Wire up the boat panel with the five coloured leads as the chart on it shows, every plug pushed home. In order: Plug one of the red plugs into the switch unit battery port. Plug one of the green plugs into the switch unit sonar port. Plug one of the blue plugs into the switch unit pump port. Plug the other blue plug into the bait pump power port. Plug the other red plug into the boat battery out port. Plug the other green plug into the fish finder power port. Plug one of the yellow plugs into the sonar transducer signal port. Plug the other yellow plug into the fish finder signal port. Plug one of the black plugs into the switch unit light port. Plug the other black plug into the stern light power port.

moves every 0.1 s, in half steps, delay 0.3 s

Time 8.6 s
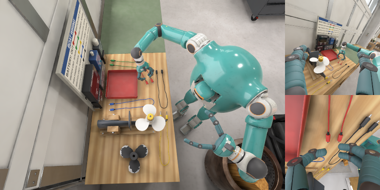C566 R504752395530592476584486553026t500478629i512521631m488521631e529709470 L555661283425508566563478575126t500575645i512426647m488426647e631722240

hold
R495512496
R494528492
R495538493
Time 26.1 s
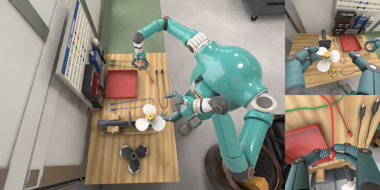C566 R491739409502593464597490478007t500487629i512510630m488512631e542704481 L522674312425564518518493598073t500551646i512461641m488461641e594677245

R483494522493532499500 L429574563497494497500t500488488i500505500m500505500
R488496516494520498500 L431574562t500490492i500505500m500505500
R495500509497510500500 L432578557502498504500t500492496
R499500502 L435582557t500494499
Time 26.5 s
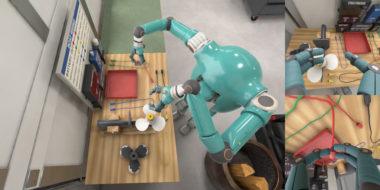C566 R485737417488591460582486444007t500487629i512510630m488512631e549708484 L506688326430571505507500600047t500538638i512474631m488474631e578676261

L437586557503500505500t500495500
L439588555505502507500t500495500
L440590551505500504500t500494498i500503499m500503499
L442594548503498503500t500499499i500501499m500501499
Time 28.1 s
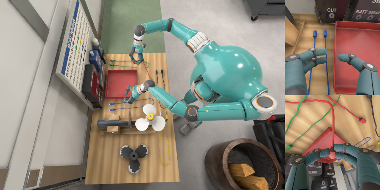C566 R483736419484589458576485437007t500487629i512510630m488512631e550711484 L467753361429570500500500600026t500522629i512479631m488479631e564701310

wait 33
L503510503
L506522505e499502504
L505530504e499498507
L502532501
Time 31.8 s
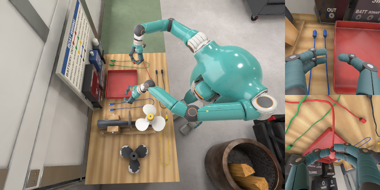C566 R483736419484589458576485437007t500487629i512510630m488512631e550710484 L468753361429571500500500600026t500522629i512479631m488479631e564701310

L502530501
L502524501
L500512500
hold
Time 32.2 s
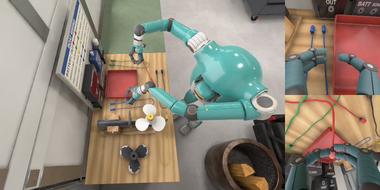C566 R483736419484589458576485437007t500487629i512510630m488512631e551710484 L469760362429571500500500600026t500522629i512479631m488479631e564702311

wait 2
Lt500495500i500506500m500506500
hold
Lt500495500
Lt500497500i500506499m500506499
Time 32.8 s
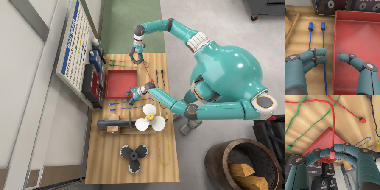C566 R483736419484589458576485437007t500487629i512510630m488512631e551710484 L469762362429571500500500600026t500522629i512479631m488479631e565704312

Lt500498500i500506499m500506499
Lt500497500i500505500m500505500
Lt500497500i500505500m500505500
Lt500496500i500505500m500505500
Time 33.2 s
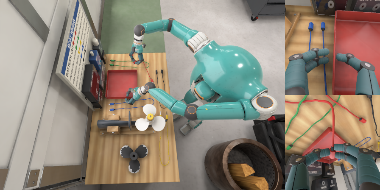C566 R483736419484589458576485437007t500487629i512510630m488512631e551710484 L469762362429571500500500600014t500517630i512485631m488485631e565704312

Lt500496500i500505500m500505500
Lt500499499i500501499m500501499
Lt500494496i500504497m500504497
Lt500488491i500508494m500509494
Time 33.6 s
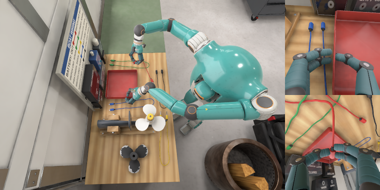C566 R483736419484589458576485437007t500487629i512510630m488512631e551710484 L469762362429571500500500600005t500514630i512492631m488492631e565704312

Lt500484488i500512491m500512491
Lt500486490i500511493m500511493
L505500504t500485490i500513493m500513493
L514500512500502500500i500514492
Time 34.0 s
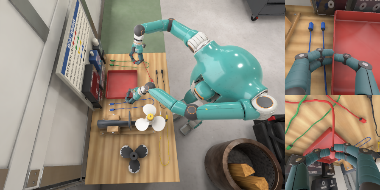C566 R483736419484589458576485437007t500487629i512510630m488512631e551710484 L469762362429571500500500600000t500510628i512495629m488494629e565704312

L521500518500504500500m500514492
L524500521t500484489
L525502519500504500500
L525502519
L524502521501504498500
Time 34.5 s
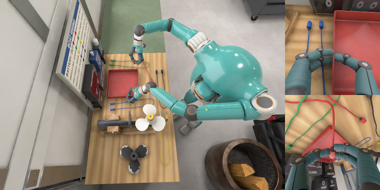C566 R483736419484589458576485437007t500487629i512510630m488512631e551710484 L471762364429570501502500600000t500510628i512495630m488495630e565704311

L521502521501504498500
L515502513
hold
L502502501
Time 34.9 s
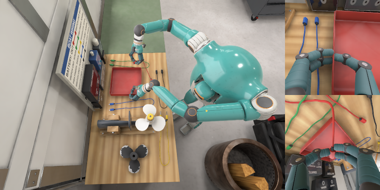C566 R483736419484589458576485437007t500487629i512510630m488512631e551710484 L476762368429570503504500600000t500510629i512495630m488495630e565705309

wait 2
Lt500492495i500508496m500507496
Lt500501500i500501500m500501500
Lt500502500i500499500m500499500
Lt500503500i500497500m500497500
Lt500503500i500496500m500496500
Lt500508500i500490500m500490500
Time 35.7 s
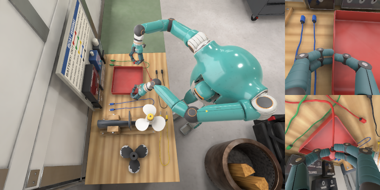C566 R483736419484589458576485437007t500487629i512510630m488512631e551710484 L478762370429571504505500600000t500510629i512495630m488495630e565705309

Lt500510500i500487500m500487500
Lt500507500
hold
hold
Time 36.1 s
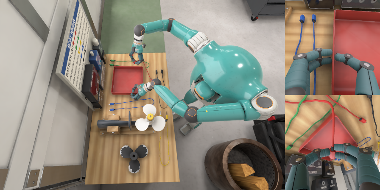C566 R483736419484589458576485437007t500487629i512510630m488512631e551710484 L478762370429571504505500600007t500515629i512490630m488490630e565705309

hold
hold
R494500495501506498500 L500488500
R486502485501516498500 L501466498
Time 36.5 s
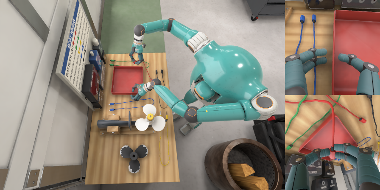C566 R483736419484589458576485437007t500487629i512510630m488512631e551710484 L478762370429571504505500600025t500522629i512480630m488480630e565705309

R472506468503526500500 L502438491
R455514448504536498500 L507416482500496497500
R443520435505540497500t500520486i500484490m500479488 L511402472501494496500
R435526428505542497500t500518487i500486491m500481489 L516398463502492494500
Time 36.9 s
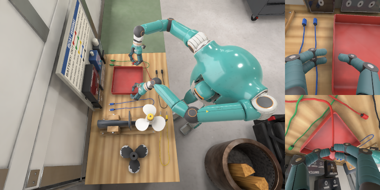C566 R481737417481590460571484431007t500487629i512510630m488512631e549710483 L479757369429571504505500600025t500522629i512479630m488479630e564703308

R434528427504542498500t500520486i500484490m500480488 L521398452502490494500
R431528427503540497500t500522483i500482488m500478486e421512429 L524402444502490494500
R428530430503538497500t500523482m500477485e426528414 L525408437501492496500
R423532433503538497500e433534407 L528414431501492496500
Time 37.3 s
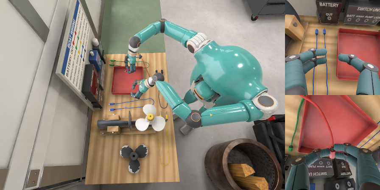C566 R468741403473592471547486413007t500487629i512510630m488512632e535705476 L481736362431573501500499600025t500522629i512479630m488479630e563692299

R422530446503534497500 L530416428501492498500
R426536460503526497500 L533426423501492498500
R434528472500516500500 L533424420500492500500e527468436
R449522485 L535430417498494499500e531472437
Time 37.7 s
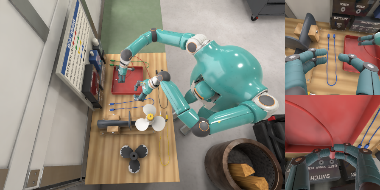C566 R451748389468593482519487403007t500487629i512510630m488512632e519709459 L487716348433575497494498600025t500522629i512479630m488479630e565681287

R469516497 L538436414498494499500
R487506499t500522483m500478486 L538438411497494500500
Rt500519487i500485491m500481489 L538444408497494500500
Rt500517488i500486492m500482490 L539448407496496502500
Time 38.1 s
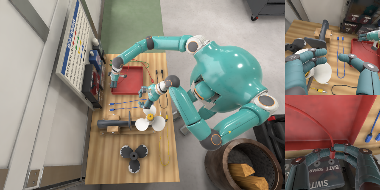C566 R439754384468593485509488401007t500487629i512510630m488512632e511713444 L494700329434575494489498599025t500522629i512479630m488479630e571674272

L540454405494496500500
L541458404493496502500
L541462401492496503500
L541468398489496504500
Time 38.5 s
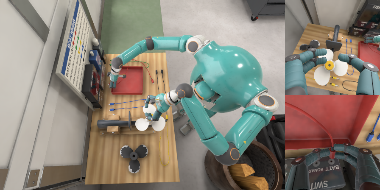C566 R438754384467593485510488401007t500487629i512510631m488512632e511713443 L503688309433573489485501599025t500522629i512479630m488479630e581668258

L544476398486496504500
L544482398485496502500
L543490399482496503500
L540498402479496503500
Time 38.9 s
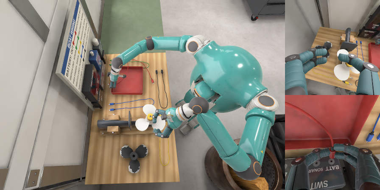C566 R438754384467593485510487401007t500487629i512510631m488512632e511713443 L512680286431571482482507598025t500522629i512479630m488479630e596665245

L534504415480498501500
L525508437484498500500
L516506463492498501500
L507502485
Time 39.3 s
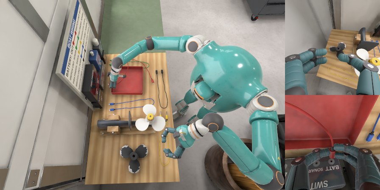C566 R438754384467593485510487401007t500487630i512510631m488512632e511713443 L521678264430566471479520596025t500522629i512479630m488479630e613665236

hold
hold
R487500499501500498500
R474498499501500496500
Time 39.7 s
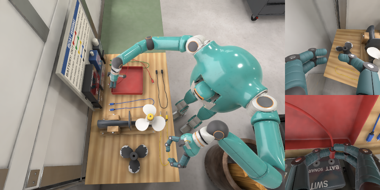C566 R438754384467593485510488401007t500487630i512510631m488512632e511713443 L524679257430564467478525594025t500522629i512479630m488479630e621666233

R470498498
R472500499500500497500
R477504499
R482506500
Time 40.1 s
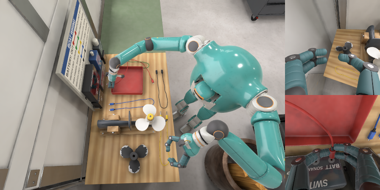C566 R434754384469594485509488401007t500487630i512510631m488512632e509712441 L524679257430564467478525594025t500522629i512479630m488479630e621666233

R487510499
R490510499
R494508500
R496504499
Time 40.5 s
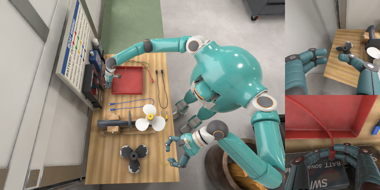C566 R430755384470594485509488401007t500487629i512510631m488512632e507712436 L524679257430564467478525594025t500522629i512479630m488479630e621666233

R487502499
R477500499
R472500499t500519487i500485491m500481489
R469498499t500521485i500484489m500480487
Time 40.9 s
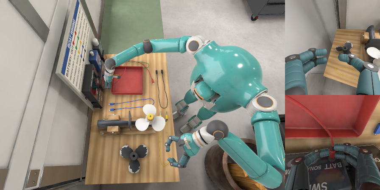C566 R428756384470594485509488401007t500486630i512510631m488512632e507712435 L524679258430564467478525594025t500522629i512479630m488479630e621666233

R474498499t500522483i500482487m500478486
Rt500523482i500481487m500477485
R484498500
R490496499
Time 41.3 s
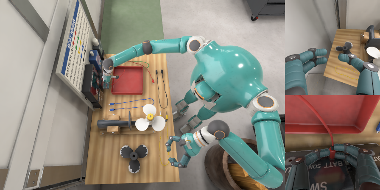C566 R426757384471595486509488401007t500487629i512510631m488512632e505711432 L524679258430564467478525594025t500522629i512479630m488479630e621666233

R492496501
hold
R490498499
L497502500
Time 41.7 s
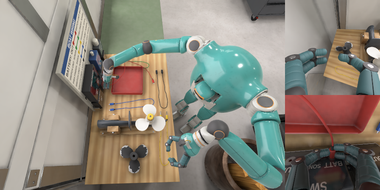C566 R426757384470594486509488401007t500487629i512510631m488512632e506711432 L524679258430564467478525594025t500522629i512479630m488479630e621666233

hold
Rt500516488i500488491m500484490
Rt500503496i500501497m500498496
Rt500493500i500510500m500508499
Rt500491501i500512500m500510499
Rt500490501i500512501m500511500
Rt500495501i500506501m500505501
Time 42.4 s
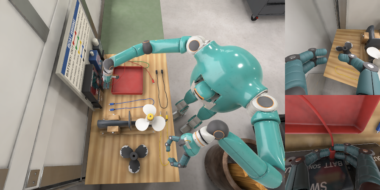C566 R426757384470594486509488401007t500486629i512510630m488512631e506711433 L524679258430564467478525594025t500522629i512479630m488479630e621666233

Rt500499500i500501500m500503501
R504496501
R519484506
R535470517500502500500m500499500
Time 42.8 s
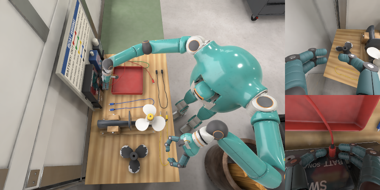C566 R425756384470594485509488401028t500477629i512522631m488521630e505711432 L523679258430564467478525594025t500522629i512479630m488479630e621666233

R545460549499506502500
R544456581499510502500
R530464603499512502500
R514474615500512503500
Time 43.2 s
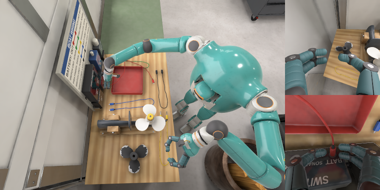C566 R429753386470594486509488401027t500478629i512522631m488522631e507711437 L523679257430564467478525594025t500522629i512479630m488479630e621666233

R504484620500510503500
R497490622499510502500
R493498624499512502500
R493506621500512503500
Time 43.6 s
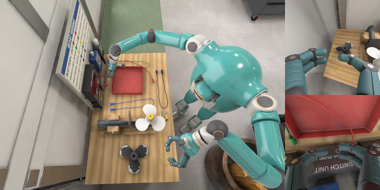C566 R435745407466593488501487401027t500478629i512522630m488521630e515706456 L523679258430564467479525594025t500522629i512479630m488479630e621666233

R494524611502512504500
R493542597499510504500
R494552561500506503500
R497550524
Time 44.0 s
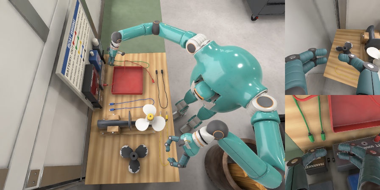C566 R435744433464593490493486401027t500478629i512522630m488521630e524701468 L523679258430564467479525594025t500522629i512479630m488479630e621666233

R499530504
R500510500
hold
L500500500
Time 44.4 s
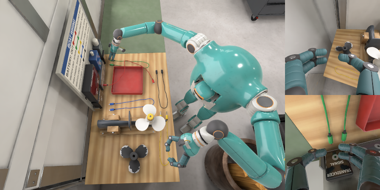C566 R433754447461592491489486402026t500478629i512522630m488521630e528704471 L523679258430564467478525594025t500522629i512479630m488479630e621666233

R500502500
R498512499500496500500
R500524497500494500500
R500534497500496500500
R500536500500498500500
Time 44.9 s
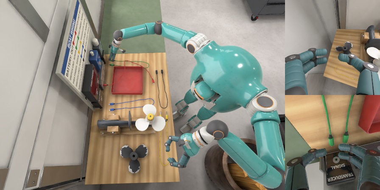C566 R433756448461592492489486402026t500478629i512522630m488521630e529705471 L523679258430564467478525594025t500522629i512479630m488479630e621666233

R500534500
R500526500
R501514498
R500506500
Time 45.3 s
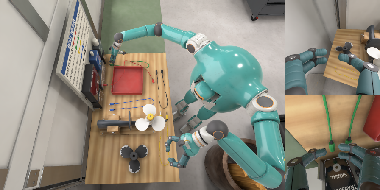C566 R433762447462592491492486401026t500478629i512522630m488521630e529708470 L523679258430564467478525594025t500522629i512479630m488479630e621666233

hold
hold
hold
Rt500503501i500496500m500496500
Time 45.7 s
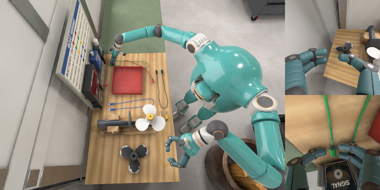C566 R433765447462592491492487401026t500478629i512521630m488521630e529710469 L524679258430564467478525594025t500522629i512479630m488479630e621666233

Rt500504501i500495500m500495500
Rm500495500
Rt500503501i500495500m500495500
Ri500495500m500495500
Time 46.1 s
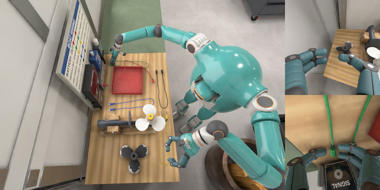C566 R433765447462592491492487401023t500479629i512520630m488519631e529710469 L523679258430564467478525594025t500522629i512479630m488479630e621666233

Rt500503500m500495500
Rt500503500i500496500m500495500
Rt500499500i500496500m500499500
Rt500503498i500498499m500497498
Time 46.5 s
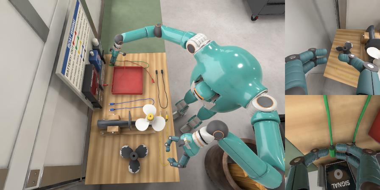C566 R433765447462592491492487401014t500483629i512514630m488514631e529710469 L524679257430564467478525594025t500522629i512479630m488479630e621666233

Rt500512492i500491495m500490494
Rt500520486i500485491m500484490
Rt500521485i500483490m500482488
R500500500t500522485m500480488
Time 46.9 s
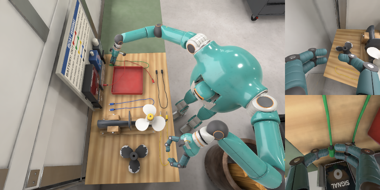C566 R433765447462592491492487401011t500484629i512512630m488512630e529710469 L523679257430564467478525594025t500522629i512479630m488479630e621666233

R500488500t500522484i500484491
R500472500
R500458500t500519486i500486492m500482489
R500456500t500516489i500488494m500484491
